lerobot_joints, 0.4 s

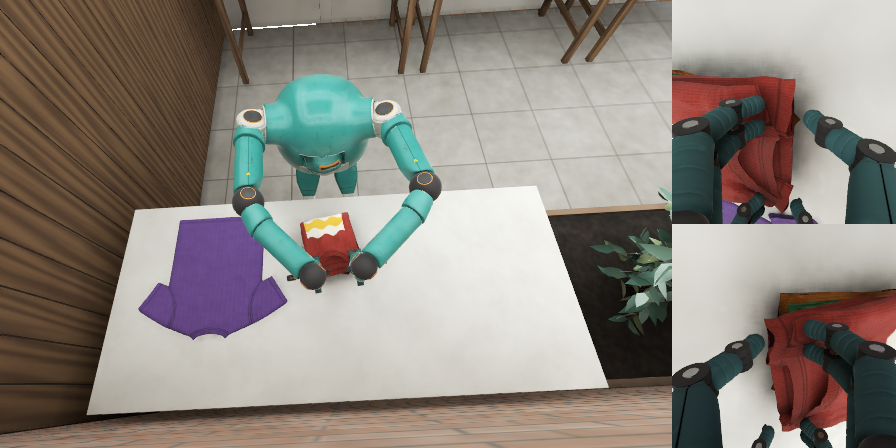R joints 126 30 -90 48 117 -102 -143, 572 -41 869, -33 -5 -94, -94 -12 33, 34, tips 0 -26 145, 12 25 147, -12 25 146. L joints 124 46 -88 67 119 -96 -126, 556 97 869, -31 -5 -95, 94 12 -32, 34, tips 0 26 146, 12 -25 147, -12 -25 147. Torso joints 355. Base. Camera 917 51 1963, -43 -1 -90, 5 100 -4
{"right_j1.pos": 126.1, "right_j2.pos": 29.6, "right_j3.pos": -89.7, "right_j4.pos": 47.5, "right_j5.pos": 116.8, "right_j6.pos": -102.0, "right_j7.pos": -142.8, "right_grip.pos": 27, "right_thumb_x.pos": 0.0, "right_thumb_y.pos": -26.2, "right_thumb_z.pos": 145.4, "right_index_x.pos": 11.5, "right_index_y.pos": 24.8, "right_index_z.pos": 146.7, "right_middle_x.pos": -11.5, "right_middle_y.pos": 24.6, "right_middle_z.pos": 146.5, "left_j1.pos": 123.7, "left_j2.pos": 45.6, "left_j3.pos": -88.0, "left_j4.pos": 66.6, "left_j5.pos": 118.5, "left_j6.pos": -95.5, "left_j7.pos": -125.7, "left_grip.pos": 27, "left_thumb_x.pos": 0.0, "left_thumb_y.pos": 26.2, "left_thumb_z.pos": 145.6, "left_index_x.pos": 11.5, "left_index_y.pos": -24.9, "left_index_z.pos": 146.7, "left_middle_x.pos": -11.5, "left_middle_y.pos": -24.6, "left_middle_z.pos": 146.9, "t1.pos": 354.8, "forward.pos": 0.0, "left.pos": 0.0, "turn_left.pos": 0.0}

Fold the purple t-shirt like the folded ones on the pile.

{"right_j1.pos": 128.4, "right_j2.pos": 32.6, "right_j3.pos": -92.4, "right_j4.pos": 53.5, "right_j5.pos": 117.1, "right_j6.pos": -95.9, "right_j7.pos": -140.8, "right_grip.pos": 27, "right_thumb_x.pos": 0.0, "right_thumb_y.pos": -26.5, "right_thumb_z.pos": 146.1, "right_index_x.pos": 11.5, "right_index_y.pos": 24.8, "right_index_z.pos": 146.7, "right_middle_x.pos": -11.5, "right_middle_y.pos": 24.7, "right_middle_z.pos": 146.4, "left_j1.pos": 125.4, "left_j2.pos": 47.3, "left_j3.pos": -88.7, "left_j4.pos": 70.4, "left_j5.pos": 115.6, "left_j6.pos": -92.1, "left_j7.pos": -123.9, "left_grip.pos": 27, "left_thumb_x.pos": 0.0, "left_thumb_y.pos": 25.9, "left_thumb_z.pos": 145.6, "left_index_x.pos": 11.5, "left_index_y.pos": -24.6, "left_index_z.pos": 146.6, "left_middle_x.pos": -11.5, "left_middle_y.pos": -23.8, "left_middle_z.pos": 146.8, "t1.pos": 358.1, "forward.pos": -0.1, "left.pos": 0.2, "turn_left.pos": 0.0}
